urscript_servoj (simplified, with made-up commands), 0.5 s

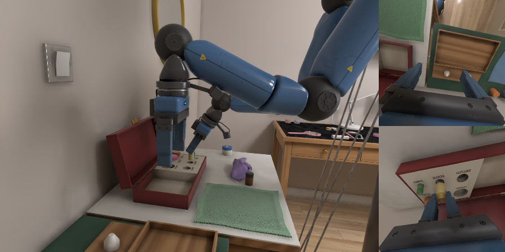R joints -19 9 83 -11 -63 21, 579 -84 102, 50 0 -87, 0 100 -1, 22. L joints 17 22 94 0 -115 -17, 530 353 233, 0 0 -100, 0 100 0, 94. Torso joints 794. Base. Camera 388 845 404, 21 -96 -21, -98 -22 3
right: servoj([-0.3279, 0.1532, 1.4424, -0.1833, -1.1066, 0.3625])
right: rq_move(195)
left: servoj([0.2951, 0.3772, 1.6336, -0.0004, -2.0106, -0.2952])
left: rq_move(0)
set_torso([0.794])
set_base([0.000, 0.000, 0.0000])

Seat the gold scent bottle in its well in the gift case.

right: servoj([-0.3256, 0.1572, 1.4269, -0.1797, -1.0952, 0.3613])
right: rq_move(205)
left: servoj([0.2949, 0.3776, 1.6326, -0.0002, -2.0101, -0.2949])
set_base([0.000, 0.000, 0.0004])
